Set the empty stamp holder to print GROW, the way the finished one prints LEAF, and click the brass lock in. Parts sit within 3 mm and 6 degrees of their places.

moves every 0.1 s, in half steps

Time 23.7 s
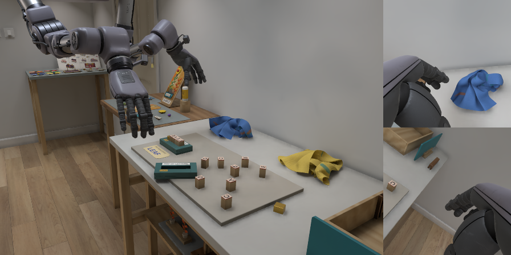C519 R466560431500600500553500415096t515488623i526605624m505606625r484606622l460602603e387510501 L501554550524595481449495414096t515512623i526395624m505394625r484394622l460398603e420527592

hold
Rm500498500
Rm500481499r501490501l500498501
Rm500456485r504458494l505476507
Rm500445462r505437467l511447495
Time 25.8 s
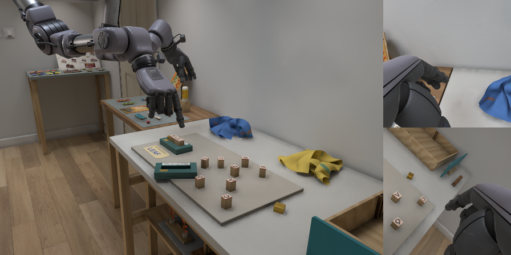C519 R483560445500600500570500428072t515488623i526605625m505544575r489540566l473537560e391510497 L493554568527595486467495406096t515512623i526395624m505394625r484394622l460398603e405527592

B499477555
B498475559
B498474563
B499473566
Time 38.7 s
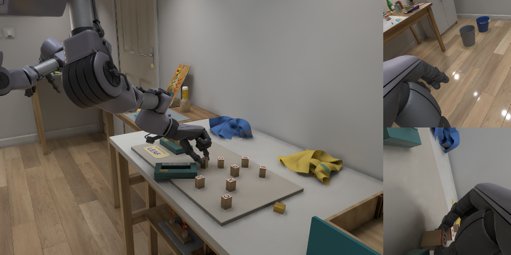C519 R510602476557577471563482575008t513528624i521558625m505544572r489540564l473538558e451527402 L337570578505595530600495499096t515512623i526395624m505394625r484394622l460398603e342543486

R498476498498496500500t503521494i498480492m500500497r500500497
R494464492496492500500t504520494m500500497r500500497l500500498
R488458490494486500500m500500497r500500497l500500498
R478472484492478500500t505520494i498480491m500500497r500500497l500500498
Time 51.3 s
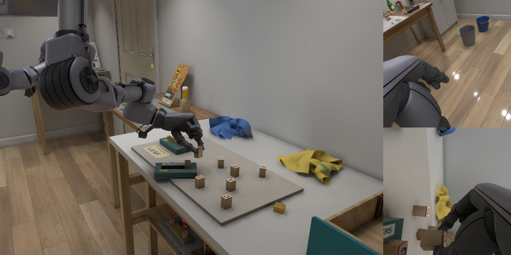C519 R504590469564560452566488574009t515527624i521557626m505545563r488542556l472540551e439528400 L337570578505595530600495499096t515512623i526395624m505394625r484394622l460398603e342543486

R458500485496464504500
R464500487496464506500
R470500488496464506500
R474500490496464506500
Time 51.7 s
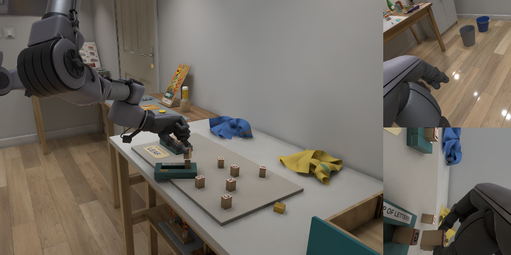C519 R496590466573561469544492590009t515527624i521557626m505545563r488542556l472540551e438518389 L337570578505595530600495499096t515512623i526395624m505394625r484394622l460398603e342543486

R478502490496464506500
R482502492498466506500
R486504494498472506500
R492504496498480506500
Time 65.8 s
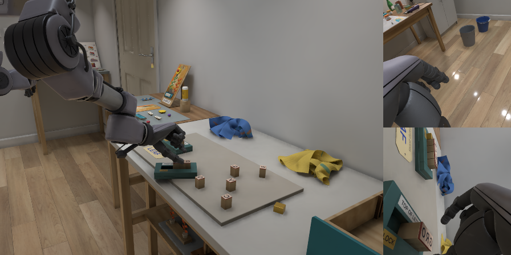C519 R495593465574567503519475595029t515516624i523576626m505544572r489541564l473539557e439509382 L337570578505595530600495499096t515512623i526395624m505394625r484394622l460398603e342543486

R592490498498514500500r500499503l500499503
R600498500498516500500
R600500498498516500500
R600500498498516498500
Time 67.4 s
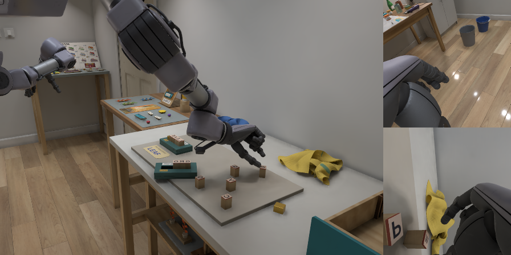C519 R552595462572566479545478587029t515516624i523577626m505543574r489540566l473538560e481508399 L337570578505595530600495499096t515512623i526395624m505394625r484394622l460398603e342543486

R504514500t500505500i499493500
R510526498t500505500
R510528498t500505500i499493500
R506524498t500504500i499493500
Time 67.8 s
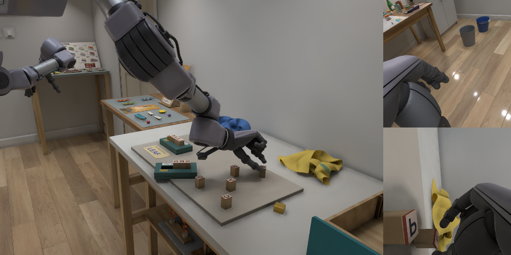C519 R554600462572566479545478587019t515521624i522568626m505543574r489540566l473538560e479513401 L337570578505595530600495499096t515512623i526395624m505394625r484394622l460398603e342543486

R504518498t500504500i499493500
R502512500t500504500i499493499
R502508500t500505500i499493499
R500504500500502500500t500505500i499493500
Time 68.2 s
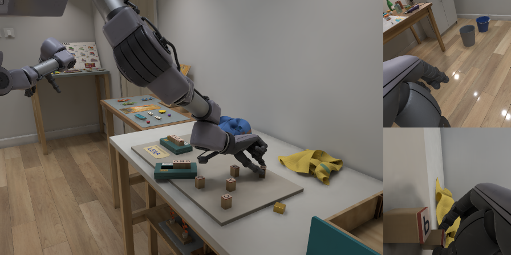C519 R554603462572566479545478587011t515526625i522560626m505543574r489540566l473538560e477515403 L337570578505595530600495499096t515512623i526395624m505394625r484394622l460398603e342543486

Rt500505500i500497500
Rt501507498i500494497m500500499l500500499
Rt502514496i499487494m500500497r500500497l500500497
Rt502520493i498481491
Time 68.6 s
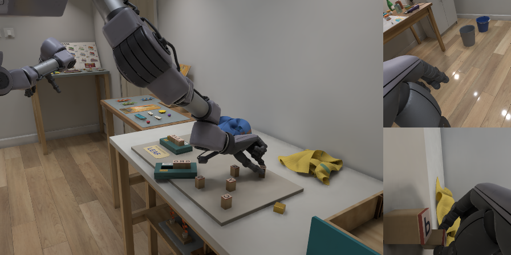C519 R554603462572566478546478586008t514528624i522559625m505543572r489540564l473538558e477516403 L337570578505595530600495499096t515512623i526395624m505394625r484394622l460398603e342543486

Rm500500497r500500497
R500498500t503519494i498480492m500500497r500500497l500500498
R496488500m500500497l500500498
R488472500498498500500t505518495m500500497r500500497l500500498
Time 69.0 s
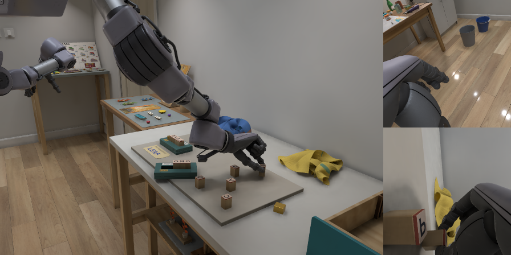C519 R553601462572566478545478586007t513529624i521559625m505543569r489540561l473538555e477515402 L337570578505595530600495499096t515512623i526395624m505394625r484394622l460398603e342543486

R462454501496494500500m500500497r500501497l500500498
R432444503496492500500
R406454502494488500500t505519494m500500497r500501498l500501498
R394472504492486500500
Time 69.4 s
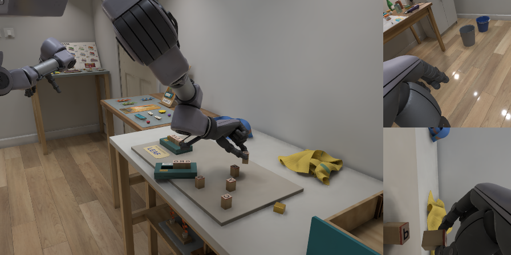C519 R537591462574565481539482590008t513528624i521558625m505543565r488541558l473538553e480504394 L337570578505595530600495499096t515512623i526395624m505394625r484394622l460398603e342543486

R390488504490484500500m500501498r500501498l500501498
R388498504490484502500
R392500504490484502500
R394500504492484502500t505519494m500501499r500501499l500501499
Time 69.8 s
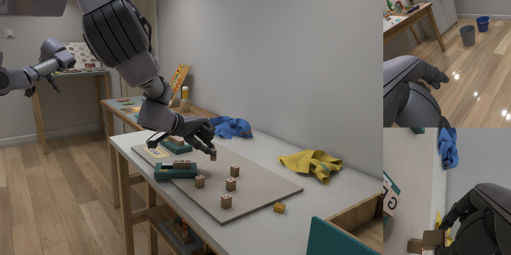C519 R513590464575564485528489596008t513528624i521558625m505544564r488542556l473539552e468504387 L337570578505595530600495499096t515512623i526395624m505394625r484394622l460398603e342543486

R392502504492484502500
R390502504490484502500
R396504504492486502500
R410504505494490502500
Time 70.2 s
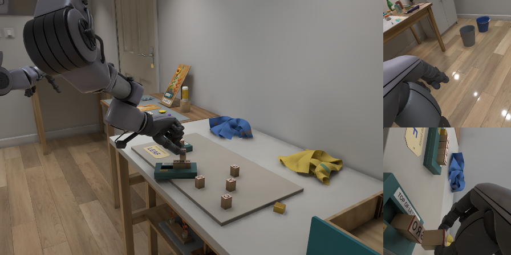C519 R490590465576564489517496598008t514528624i521558625m505545563r488543555l472540551e447507381 L337570578505595530600495499096t515512623i526395624m505394625r484394622l460398603e342543486

R434504503496494502500
R458504501498496502500
R482502500500496500500
R496502500
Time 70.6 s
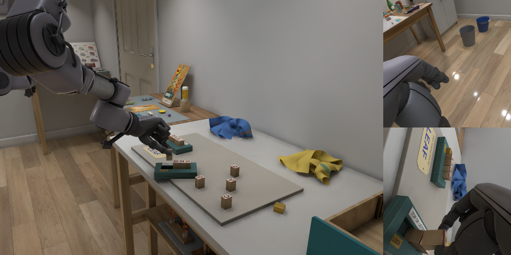C519 R482591465576564491514497599008t514528624i521558625m505545563r488543555l472540551e433508381 L337570578505595530600495499096t515512623i526395624m505394625r484394622l460398603e342543486

hold
Rt506519494i498480491
hold
R500504502504500504500
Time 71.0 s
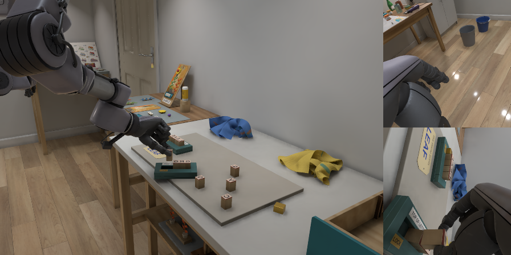C519 R482591465576565491514497599009t515528624i521558625m505545563r488543555l472540551e434508381 L337570578505595530600495499096t515512623i526395624m505394625r484394622l460398603e342543486

R502506504506500508500
R502508502504500506500
R502510500
R498512500
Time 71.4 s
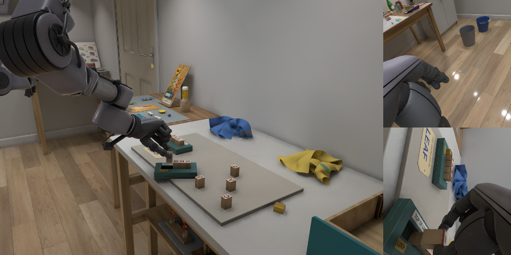C519 R483593466574567493514495599009t516528624i521558625m505545563r488543555l472540551e436509381 L337570578505595530600495499096t515512623i526395624m505394625r484394622l460398603e342543486

R500512500
R500512500
R500512502
R500512500
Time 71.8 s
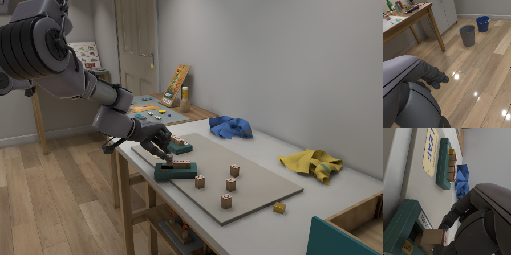C519 R483596466574567493514495599009t516528624i521558625m505545563r488543555l472540551e434510382 L337570578505595530600495499096t515512623i526395624m505394625r484394622l460398603e342543486

R500510500
R500510500
R500510502
R500506506t503519494
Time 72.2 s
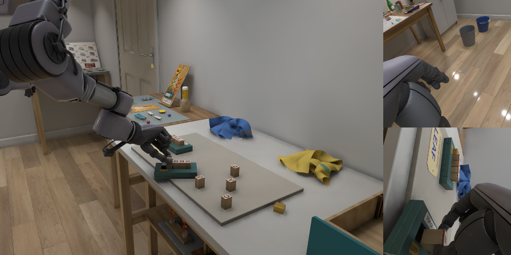C519 R483598466574567493514495599009t515528624i521558625m505545563r488543555l472540551e432512383 L337570578505595530600495499096t515512623i526395624m505394625r484394622l460398603e342543486

R500502506502500500500
R500502506
R500502504506500500500
R500502500514500500500
